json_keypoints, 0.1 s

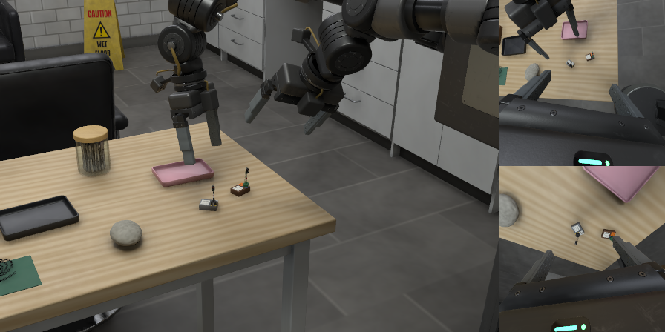R 598 -315 118, -7 22 -97, -77 -64 -9, 110. L 508 -176 209, 17 -59 -79, -94 15 -31, 110. Camera 1053 699 620, -43 -79 -44, -88 48 1
{"right": {"points": [606.8, -341.5, 235.0, 648.0, -273.5, 124.1, 548.3, -356.1, 112.6]}, "left": {"points": [487.5, -105.7, 303.7, 446.8, -166.2, 188.4, 568.7, -186.0, 229.0]}}

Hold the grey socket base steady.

{"right": {"points": [629.8, -328.1, 226.0, 656.9, -260.3, 110.6, 570.4, -357.2, 106.6]}, "left": {"points": [485.9, -117.4, 275.7, 456.3, -199.3, 170.7, 580.8, -185.8, 205.5]}}
